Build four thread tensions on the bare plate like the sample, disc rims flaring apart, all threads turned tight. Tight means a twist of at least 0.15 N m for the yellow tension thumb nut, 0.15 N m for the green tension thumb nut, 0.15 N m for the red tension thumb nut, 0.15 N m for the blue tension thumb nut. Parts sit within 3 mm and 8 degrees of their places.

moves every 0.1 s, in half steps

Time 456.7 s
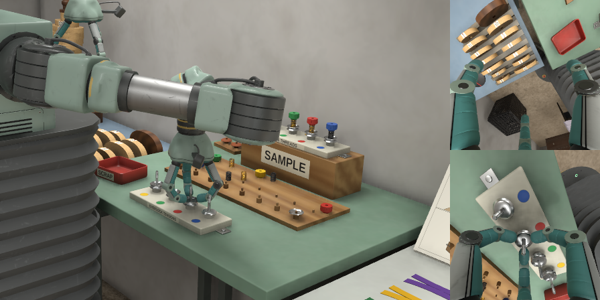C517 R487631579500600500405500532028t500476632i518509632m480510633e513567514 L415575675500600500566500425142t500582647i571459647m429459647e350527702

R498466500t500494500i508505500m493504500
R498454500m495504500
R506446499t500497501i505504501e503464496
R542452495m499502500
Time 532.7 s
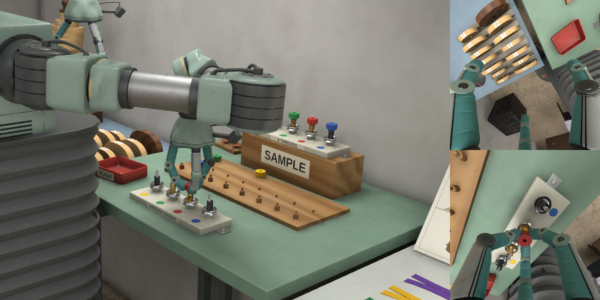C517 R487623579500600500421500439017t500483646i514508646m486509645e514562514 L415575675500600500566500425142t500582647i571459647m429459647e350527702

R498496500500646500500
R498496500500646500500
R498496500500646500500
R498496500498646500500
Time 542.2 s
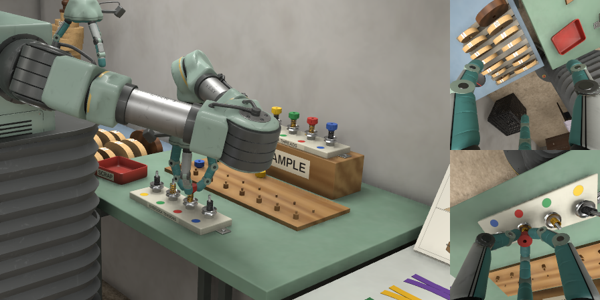C517 R487624579500600500518500598017t500484645i514506645m485509645e512578515 L414575675500600500566500425142t500582647i571459647m429459647e350527702

R500496500500498500500t500510495i484495492m514491492
R500494498500494500500t500501500i500500501m501500500
R500496498500468500500t500499500i501501500m499501500
R500496498500424500500t500498500i502501500m498501500
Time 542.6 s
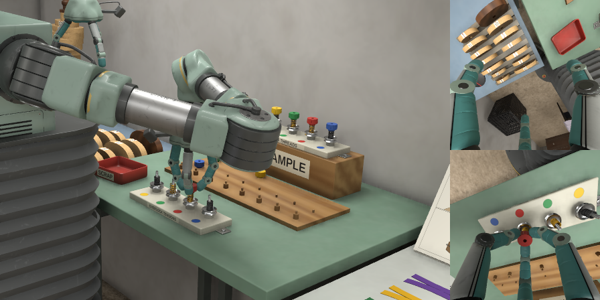C517 R487623579499600500509500600021t500482646i516507647m483510646e512578515 L415575675500600500566500425142t500582647i571459647m429459647e350527702

R500498500500386500500t500497499i502501499m497501499
R500498500500364500500t500494500i506504500m495503500
R498498500500358500500t500494501i506505500
R498496498500356500500m497502501
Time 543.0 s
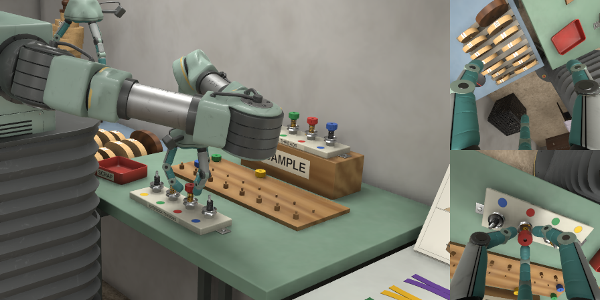C517 R487623579500600499440500580033t500475646i522512646m479513646e513573515 L415575675500600500566500425142t500582647i571459647m429459647e350527702

R498496498500354500500i502502500m498501501
R498498498500354500500i500501500
R498498500502354500500
R498498500502354500500
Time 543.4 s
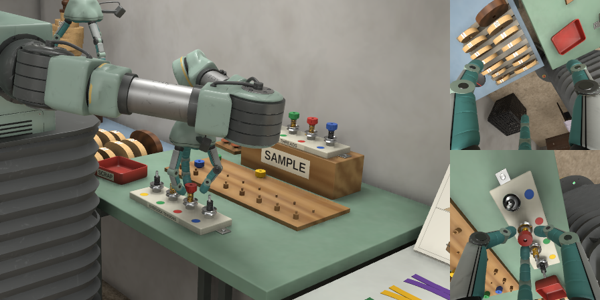C517 R487623579500600500401500510036t500474647i523513646m478513647e513568515 L415575675500600500566500425142t500582647i571459647m429459647e350527702

R498498500500354500500
R498496500500354500500e503466505
R498496500500354500500
R498496500500354500500
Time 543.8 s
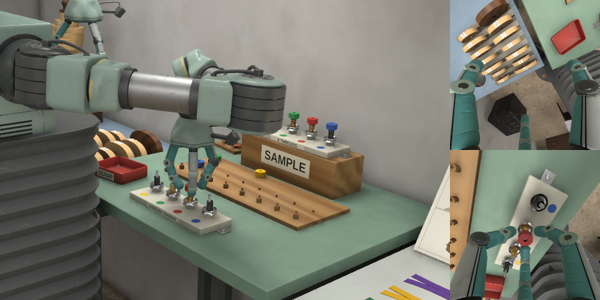C517 R487623580500600500425500434036t500474647i523513646m478513647e514563515 L415575675500600500566500425142t500582647i571459647m429459647e350527702

R498498498500354500500
R498498498500354500500
R498498498500354500500
R498498500500356500500
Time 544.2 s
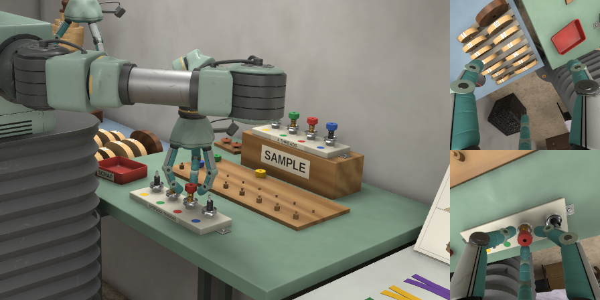C517 R487623579500600500497500400036t500474647i523513646m478513647e514559515 L415575675500600500566500425142t500582647i571459647m429459647e350527702

R498498500500354500500
R498498500500354500500e502470502
R498498498500354500500
R498496500500354500500
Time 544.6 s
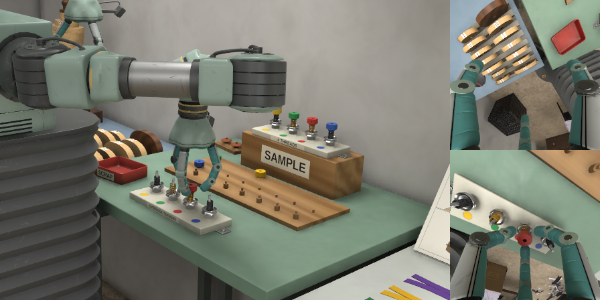C517 R487623579500600500563500423036t500474647i523513646m478513647e514554515 L415575675500600500566500425142t500582647i571459647m429459647e350526702

R498498500500380500500
R498498500500422500500
hold
hold
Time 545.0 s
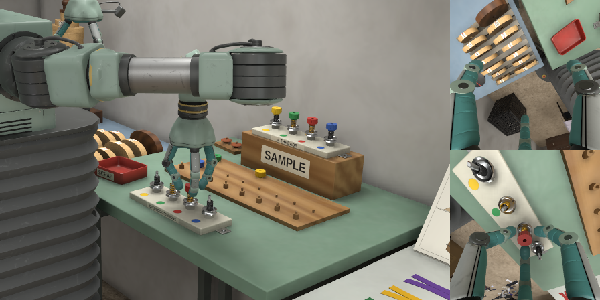C517 R487623579500600500594500466036t500474647i523513646m478513647e514552516 L415575675500600500566500425142t500582647i571459647m429459647e350526702

hold
hold
R498496498500504500500t500504500i497498500m503498500
R498496498500506500500t500505500i496498500m504497500
R498498498500510500500t500505500i496498500m504497500
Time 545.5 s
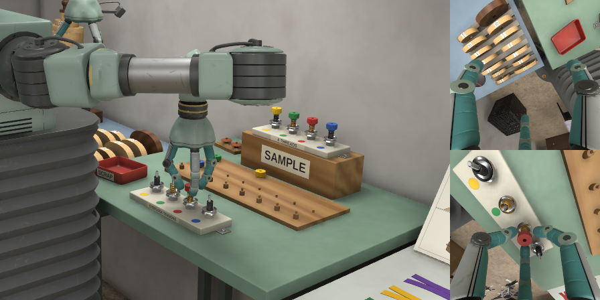C517 R487623579500600500594500466031t500478647i521512646m480512647e514552516 L415575675500600500566500425142t500582647i571459647m429459647e350526702

R498498500500520500500t500505500i496498500m504497500
R498498500500554500500t500505500i496498500m505498500
R498498500500592500500t500505500i496498500m505498500
R498498500500620500500t500500499i496497500m501500500
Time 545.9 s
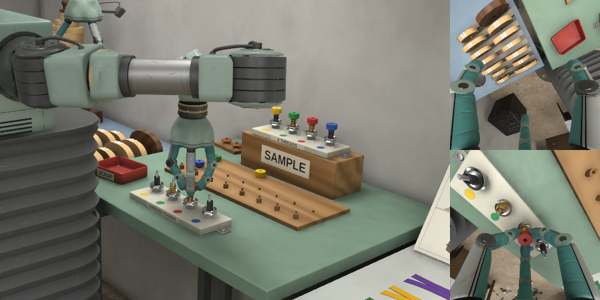C517 R487623579500600500583500444022t500482647i517510647m484510647e514553516 L414575675500600500566500425142t500582647i571459647m429459647e350526702

R500498500500634500500t500505498i495497498m505496497
R500498500500638500500t500514493i485491491m516489490
R498498498500640500500t500522489i476487484m525484483
R498498498500640498500t500520490i478488486m523486485
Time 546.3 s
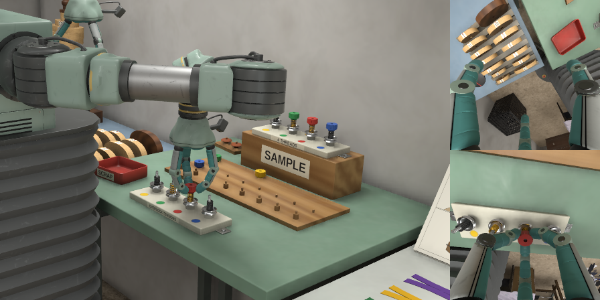C517 R487623580500600500521500402018t500483646i515508646m485509646e514558515 L415575676500600500566500425142t500582647i571459647m429459647e350526702

R498496498500640498500t500517491i481490488m520488487
R498496498500640498500t500519490i478488485m523487485e500522502
R498496498500634500500t500521488i475486483m525485483
R498496498500614500500t500519490i478488486m523487486
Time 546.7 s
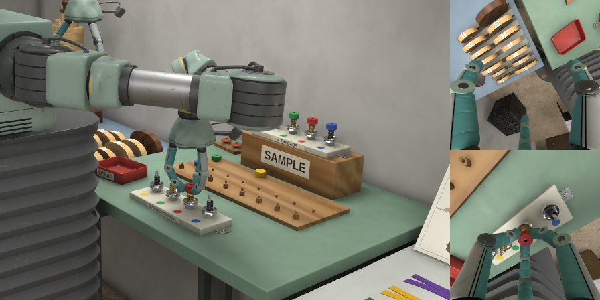C517 R487623580500600500454500411018t500484646i515508646m486509646e514562515 L415575676500600500566500425142t500582647i571459647m429459647e350526702

R498496498500592500500t500521488i475487483m524485483
R498496498500574500500t500523487i472486481m526483481
R498496498500566500500i471488481m525481481
R498496498500564500500m524480481
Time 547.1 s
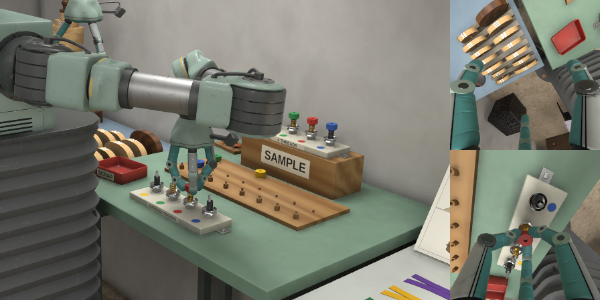C517 R487623580500600500413500450017t500484646i516504646m488512646e514564514 L415575676500600500566500425142t500582647i571459647m429459647e350526702

R498496498500562500500t500520489i473494484m520479484
R496496499500562500500t500521488i471495483m520477482
R496496499500562500500t500522487i469495481m521475480
R496496499500562500500m521474480
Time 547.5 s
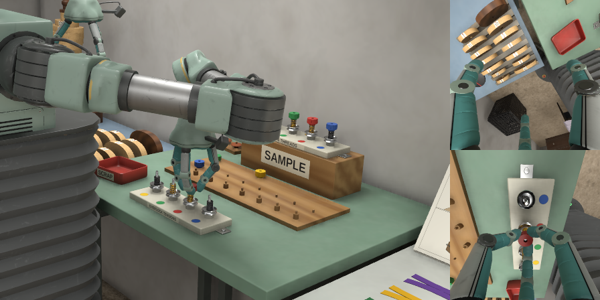C517 R488624579500600500401500483017t500485646i516503645m489513646e513567514 L415575675500600500566500425142t500582647i571459647m429459647e350526702

R496496499500562500500i469496481
R496496499500562500500i468497481m520473480
R496496499500558500500e499508504
R496496499500542500500i468498481m519472480
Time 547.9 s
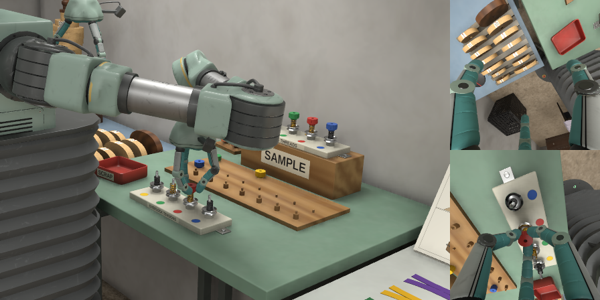C517 R488624579500600500401500517017t500485646i516503645m489513646e513569514 L415575675500600500566500425142t500582647i571459647m429459647e350526702

R496496499500524500500
Rt501522487i468500481m519471480
hold
Rt501522487i468501482m519470480
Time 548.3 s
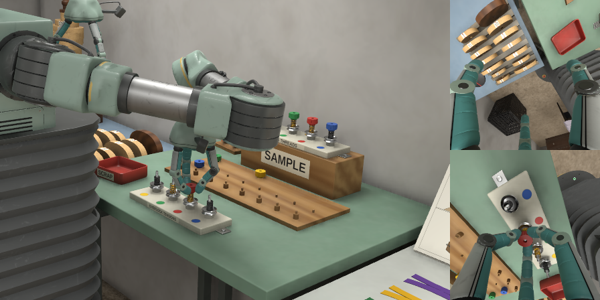C517 R487624579500600500404500527017t500485646i516503645m488512646e513569514 L415575675500600500566500425142t500582647i571459647m429459647e350526702

hold
R498496502500510500500t501522487i468502482m518469479
R498496502500530500500
R498496502500536500500
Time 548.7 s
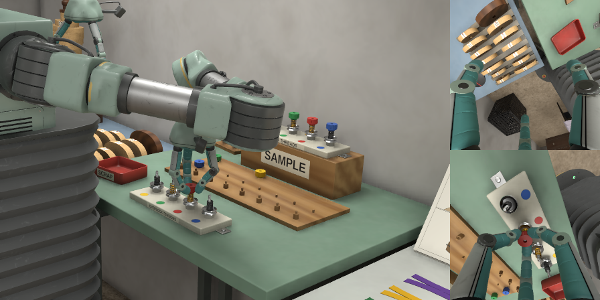C517 R487624579500600500405500532017t500485646i515505645m486511646e513569514 L415575675500600500566500425142t500582647i571459647m429459647e350526702

R498496502500528500500
Rt501522487i468502482
hold
Rt501522487m521471478
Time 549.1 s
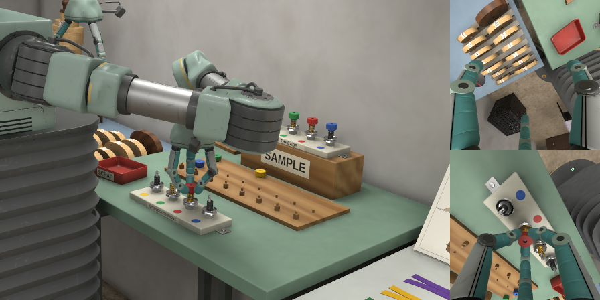C517 R487624579500600500410500543017t500485646i514506645m485510646e513570514 L415575675500600500566500425142t500582647i571459647m429459647e350526702

Rt501522487i468502482
Rt501517491i475499487m520478484
R497494504t500506498i492499497m507492497
R497492504t500499500i501500500m500501500
